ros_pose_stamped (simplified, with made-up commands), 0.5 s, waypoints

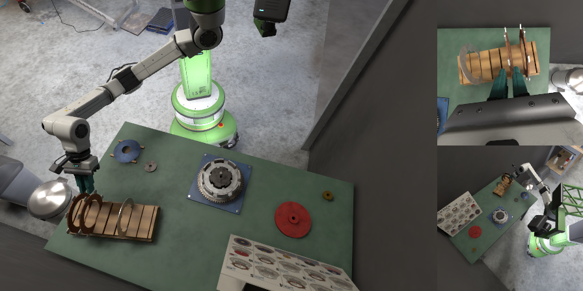R 744 -526 183, 53 -18 -83, -33 -95 -1, 16. Base. Camera 1136 -158 970, -49 13 -86, 24 97 1
pose: {position: {x: 0.7438, y: -0.5262, z: 0.1826}, orientation: {x: 0.944, y: -0.159, z: 0.286, w: 0.045}}
gripper: {position: 0.0155}
base: {forward: 0.0000, left: 0.0000, turn_left: 0.000}

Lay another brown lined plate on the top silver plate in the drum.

pose: {position: {x: 0.7623, y: -0.5335, z: 0.1546}, orientation: {x: 0.942, y: -0.162, z: 0.289, w: 0.050}}
